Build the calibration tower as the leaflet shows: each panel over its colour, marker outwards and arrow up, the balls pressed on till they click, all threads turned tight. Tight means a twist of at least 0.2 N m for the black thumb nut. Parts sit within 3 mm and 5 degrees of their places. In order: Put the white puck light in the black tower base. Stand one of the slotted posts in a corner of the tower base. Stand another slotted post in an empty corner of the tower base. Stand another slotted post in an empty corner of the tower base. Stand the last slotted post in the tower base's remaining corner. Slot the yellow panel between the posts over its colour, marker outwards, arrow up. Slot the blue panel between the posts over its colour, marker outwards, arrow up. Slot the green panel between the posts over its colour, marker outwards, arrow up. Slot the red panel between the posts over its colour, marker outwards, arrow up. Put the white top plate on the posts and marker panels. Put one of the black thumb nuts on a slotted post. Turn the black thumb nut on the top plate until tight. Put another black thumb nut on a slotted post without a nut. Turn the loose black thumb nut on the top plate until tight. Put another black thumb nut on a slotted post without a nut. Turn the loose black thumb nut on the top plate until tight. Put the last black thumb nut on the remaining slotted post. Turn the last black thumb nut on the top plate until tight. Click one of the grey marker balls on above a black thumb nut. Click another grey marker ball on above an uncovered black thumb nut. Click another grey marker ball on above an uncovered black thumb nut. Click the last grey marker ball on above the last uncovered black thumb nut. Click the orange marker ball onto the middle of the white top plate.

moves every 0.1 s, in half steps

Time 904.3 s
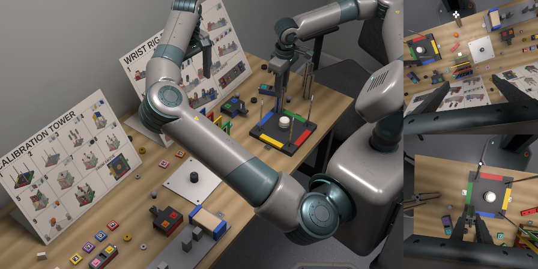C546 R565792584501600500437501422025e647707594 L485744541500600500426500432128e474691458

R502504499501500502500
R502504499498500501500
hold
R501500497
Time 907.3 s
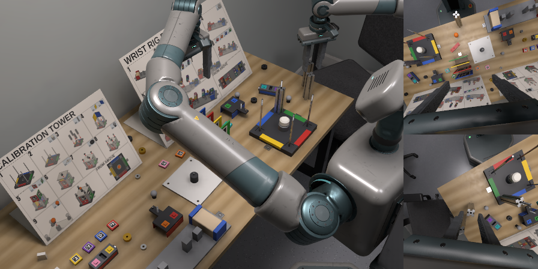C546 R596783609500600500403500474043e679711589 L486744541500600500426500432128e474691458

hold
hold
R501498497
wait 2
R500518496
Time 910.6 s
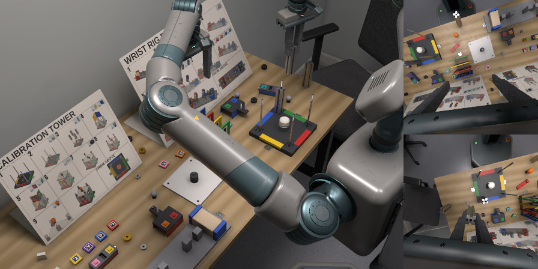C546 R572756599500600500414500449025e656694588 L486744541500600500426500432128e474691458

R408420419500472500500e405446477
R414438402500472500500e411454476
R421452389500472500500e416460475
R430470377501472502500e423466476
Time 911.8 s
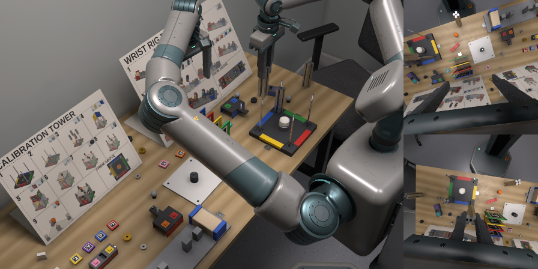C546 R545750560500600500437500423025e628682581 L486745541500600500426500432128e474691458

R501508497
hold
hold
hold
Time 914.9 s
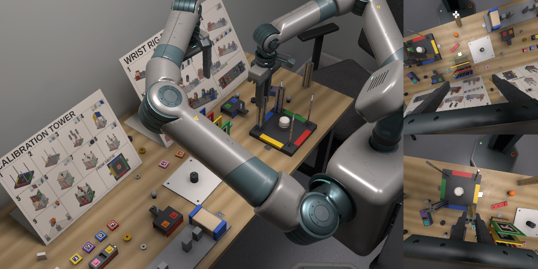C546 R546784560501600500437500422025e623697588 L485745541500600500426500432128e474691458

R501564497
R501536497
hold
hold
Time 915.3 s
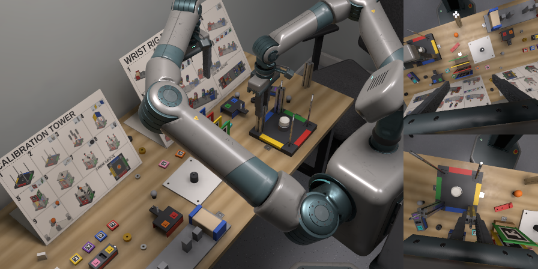C546 R546793560500600500437500422025e622702590 L486744541500600500426500432128e474690458

R502502499
hold
hold
R502500499500500500513
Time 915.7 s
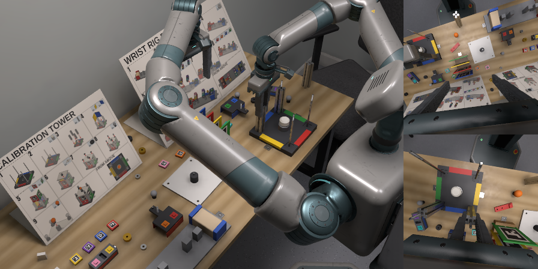C546 R546793560500600500437500422026e622702590 L486744541500600500426500432128e474691458

hold
R502498499
hold
hold
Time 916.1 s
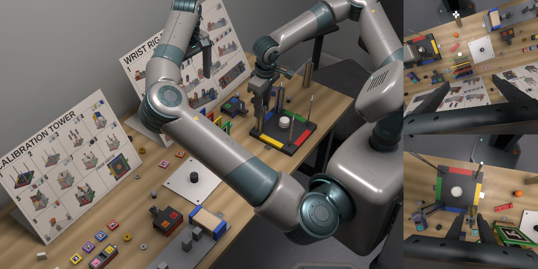C546 R546793560500600500437500422038e622702590 L486744541500600500426500432128e474691458

hold
R501470497
R499440498500498500500e505468488
R502402499500486500500
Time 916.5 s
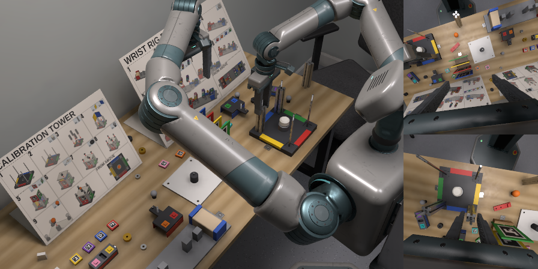C546 R546787560500600500438500422038e623700589 L485745541500600500426500432128e474691458

R504382502500474500503
R520376518500466500500
R536386541500462500500
R558416568500460500500e574492508
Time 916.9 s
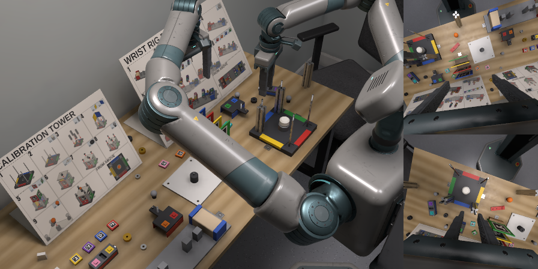C546 R548769563500600500452500412041e630693587 L485744541500600500426500432128e474691458

R573448589500458500503e585510515
R583480602502458499500e593528520
R588500606502458499500e591542521
R588514606502458499500e587548518
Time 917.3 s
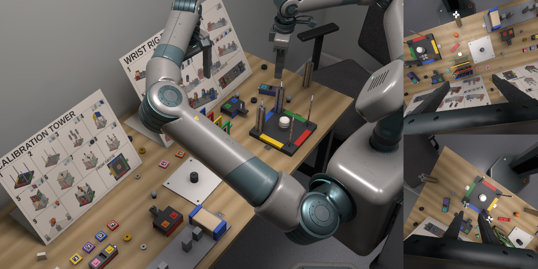C546 R563764582499600500478500402044e646696590 L486744541500600500426500432128e474691458

R588520606501458497500e585550515
R588522606502458499500e578546510
R587522604502460499500
R587522604502460499500
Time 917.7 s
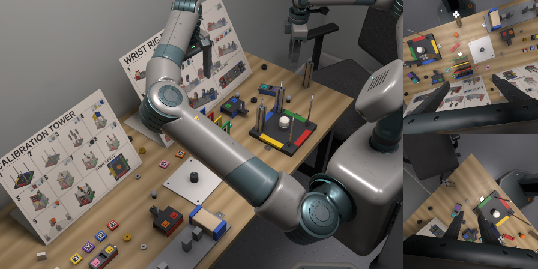C546 R577768600499600500502500400044e661704592 L486744541500600500426500432128e474691458

R587524604502460499500
R587524604502458499500
R586528603502458499500e550538498
R577534592502462499500e540532497
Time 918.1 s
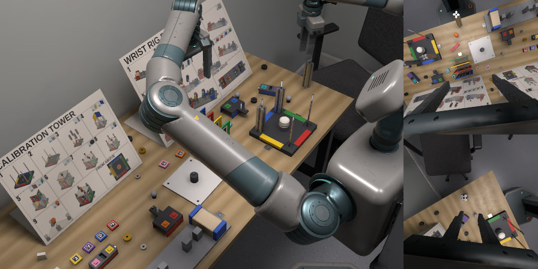C546 R592773618500600499526499403044e672712592 L486744541500600500426500432128e474691458

R563540576502466499500e530528499
R540544548502478499500
R521544525
R506536506
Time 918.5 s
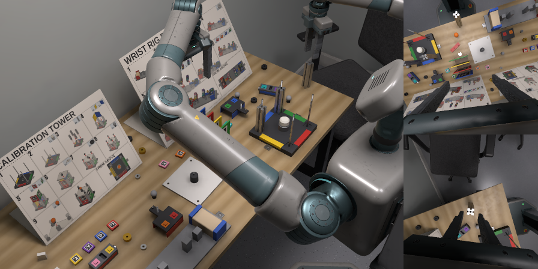C546 R599780627500600499538499407044e676716592 L486744541500600500426500432128e474691458

R502526499
R499514498
hold
R501502497
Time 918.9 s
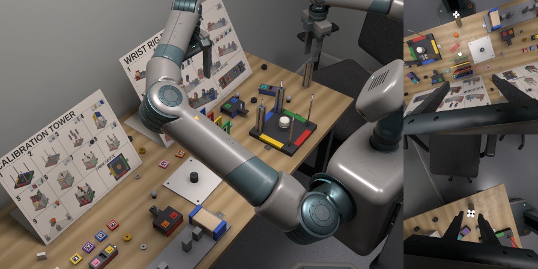C546 R599783627500600500538500407044e677718592 L486744541500600500426500432128e474691458

hold
R500500496
hold
hold
hold
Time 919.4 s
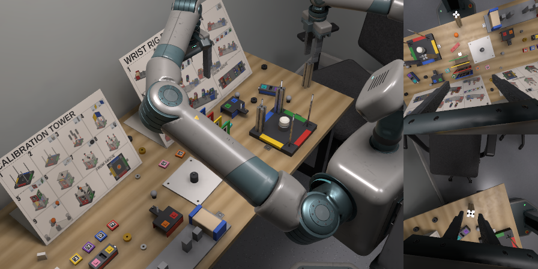C546 R599784627500600500537500407044e677718592 L486744541500600500426500432128e474691458

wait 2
R499516498500496500500
R498536497502494499500
R498552497
R498554497501496502500
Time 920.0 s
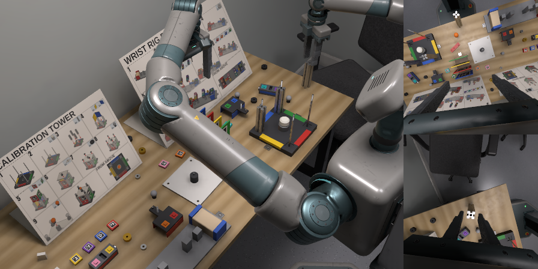C546 R598789627501600500540500408044e677720593 L486744541500600500426500432128e474691458

R501546497
R501534497
R501520497e492500502
Re492500502
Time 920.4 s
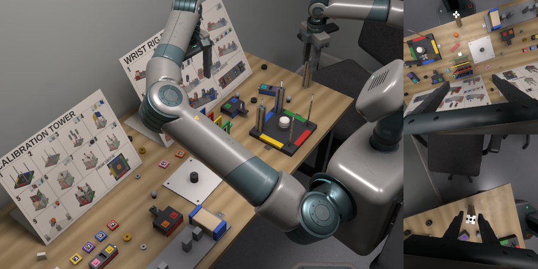C546 R598796627500600500540500409044e677723593 L486744541500600500426500432128e474691458

R499502498
hold
R501498497
hold
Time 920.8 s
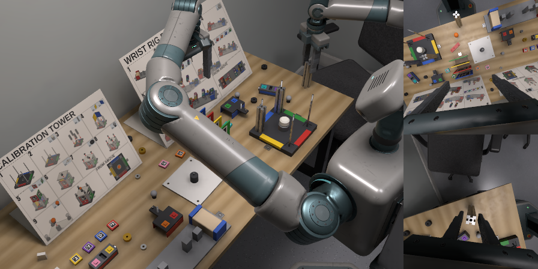C546 R598796627500600500541500409044e677723593 L486744541500600500426500432128e474691458

hold
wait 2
R501498497502500499460
R501498497502500499460
R501498497500500500460
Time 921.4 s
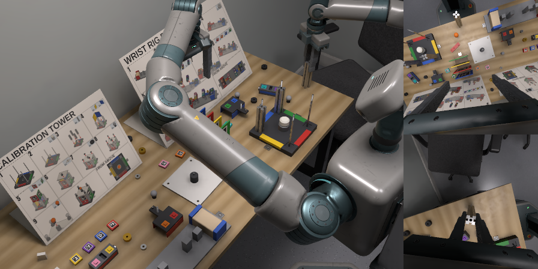C546 R598796627500600501541501409025e677723593 L486744541500600500426500432128e474691458

R499498498500500500500
hold
hold
hold
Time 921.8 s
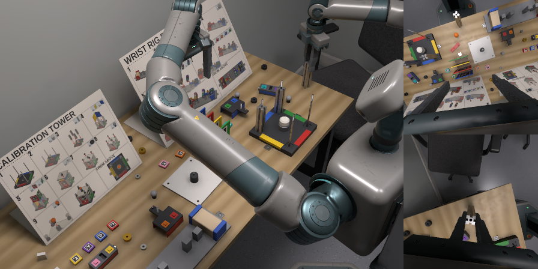C546 R598796627500600500541500409025e677723593 L486744541500600500426500432128e474691458

R500472496
R499444494500496500500
R498416485500478500500
R497406476500456500500e497466495
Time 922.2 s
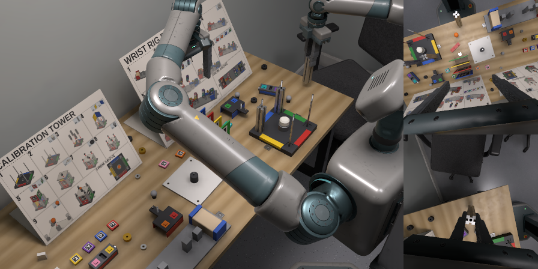C546 R598788626500600500547500412025e677721593 L486744541500600500426500432128e474691458

R495406464500440500500e499466494
R493412453500432500500e494464494
R493420441499430498500
R493424437500430500500
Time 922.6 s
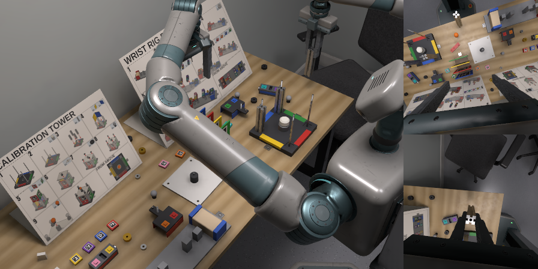C546 R597773618500600500577500436025e678715591 L486745541500600500426500432128e474691458

R491430429500430500500
R491436426500430500500
R488440421500430500500
R489444418499430498500e489476497
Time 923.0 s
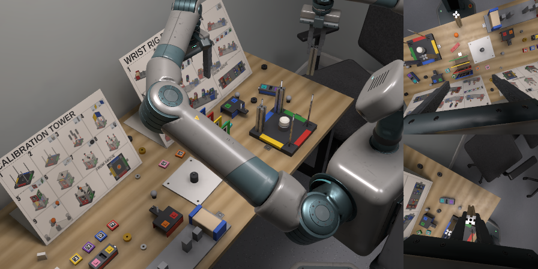C546 R596764608499600501595501467025e678712590 L486744541500600500426500432128e474691458

R488448417499430498500e486474496
R487450415500430500500e486474496
R489454414500430500500e485476497
R488454412500430500500
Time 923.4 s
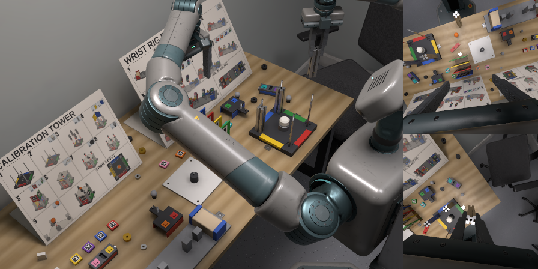C546 R593755592500600501599500514025e677707589 L486744541500600500426500432128e474691458

R488456412499432498500
R490458411499432498500
R488458409499430498500
R487460410500430500500e471472498
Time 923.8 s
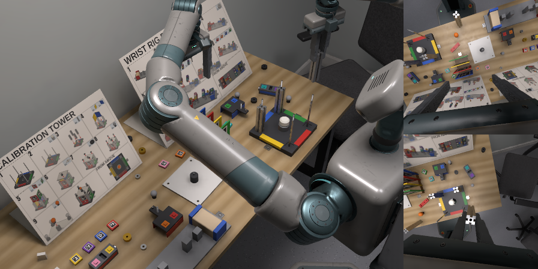C546 R591748578500600501586500552025e673704589 L486744541500600500426500432128e474691458

R488468412498432501500e468474498
R488482417498436501500e469480499
R492504440497456499500
R495522468499476498500
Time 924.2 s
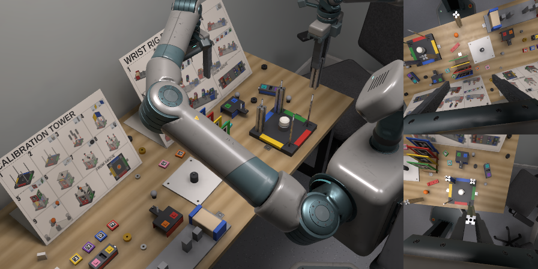C546 R590746565500600501564500577025e669700589 L486744541500600500426500432128e474691458

R500528488
R500524496
R501514497
R501508497
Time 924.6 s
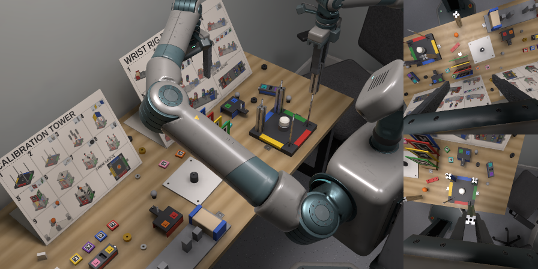C546 R590751565500600500562500578025e668702590 L486744541500600500426500432128e474691458

hold
hold
hold
hold
R500498496
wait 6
R501502497501500502500
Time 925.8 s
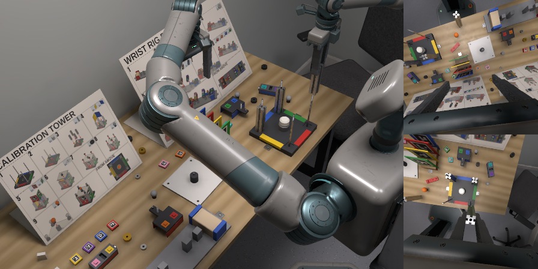C546 R590751565500600500562500578025e668702590 L486744541500600500426500432128e474691458

R502506496
R502510496
R502512496
R500514496500502500500
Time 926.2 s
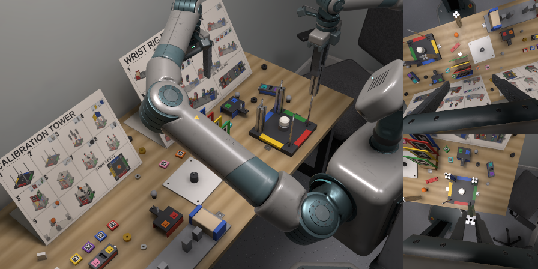C546 R590753565499600501563500578025e669703590 L486744541500600500426500432128e474691458

R500512496
R500508496
hold
hold
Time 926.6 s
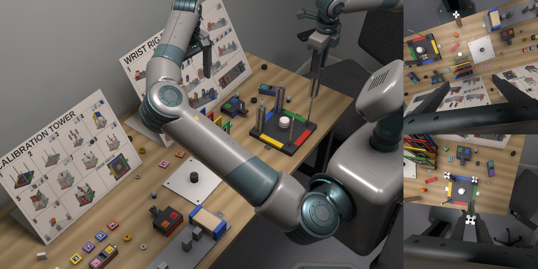C546 R590755565499600500563500577025e669704590 L486744541500600500426500432128e474691458

hold
R501522497
R499548498e501520506
R499580498e502534511
